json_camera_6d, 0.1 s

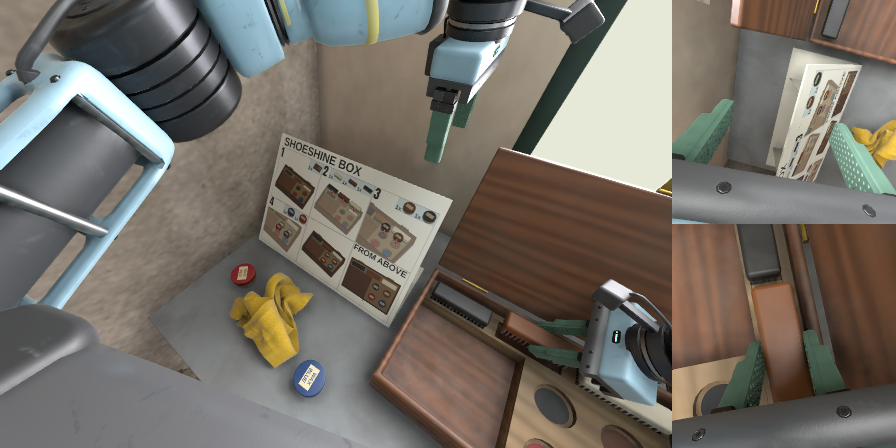R 344 191 415, -28 30 91, 60 -69 41, 36. L 161 -128 359, 10 62 78, -60 66 -45, 88. Base. Head 17 46. Camera 510, 0 -69 -72
{"right": {"position": [0.344, 0.191, 0.415], "rotation": [-0.750, -0.661, -0.011, 0.599, -0.686, 0.413], "gripper": 0.036}, "left": {"position": [0.161, -0.128, 0.359], "rotation": [0.794, 0.425, -0.436, -0.601, 0.661, -0.449], "gripper": 0.088}, "base": [0.000, 0.000, 0.000], "head": [0.293, 0.805]}

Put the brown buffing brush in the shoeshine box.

{"right": {"position": [0.344, 0.202, 0.425], "rotation": [-0.738, -0.675, 0.013, 0.608, -0.656, 0.446], "gripper": 0.051}, "left": {"position": [0.163, -0.129, 0.360], "rotation": [0.794, 0.425, -0.436, -0.601, 0.660, -0.451], "gripper": 0.088}, "base": [0.000, 0.000, 0.000], "head": [0.293, 0.805]}
